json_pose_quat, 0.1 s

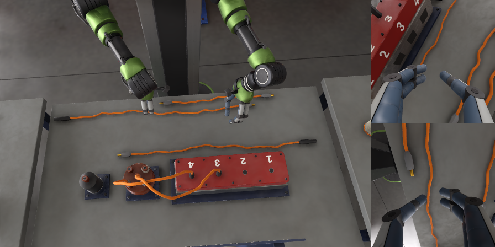R 257 -110 69, 11 -6 -99, 99 1 11, 25, tips 0 -22 146, 12 21 146, -12 21 147. L 342 202 101, 44 -33 -83, -87 -39 -30, 25, tips 0 22 145, 12 -21 146, -12 -21 146. Base. Camera 780 28 1040, -41 0 -91, 6 100 -3
{"right": {"position": [0.257, -0.110, 0.069], "rotation": [0.060, 0.705, 0.706, 0.020], "gripper": 0.025, "thumb": [0.000, -0.022, 0.146], "index": [0.012, 0.021, 0.146], "middle": [-0.012, 0.021, 0.147]}, "left": {"position": [0.342, 0.202, 0.101], "rotation": [0.009, 0.784, -0.550, 0.289], "gripper": 0.025, "thumb": [0.000, 0.022, 0.145], "index": [0.012, -0.021, 0.146], "middle": [-0.012, -0.021, 0.146]}, "base": [0.000, 0.000, 0.000]}

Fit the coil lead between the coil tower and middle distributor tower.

{"right": {"position": [0.243, -0.087, 0.069], "rotation": [0.045, 0.706, 0.707, 0.013], "index": [0.012, 0.020, 0.146]}, "left": {"position": [0.301, 0.262, 0.087], "rotation": [-0.011, 0.770, -0.608, 0.195], "thumb": [0.000, 0.021, 0.145], "index": [0.012, -0.021, 0.147], "middle": [-0.012, -0.020, 0.146]}}
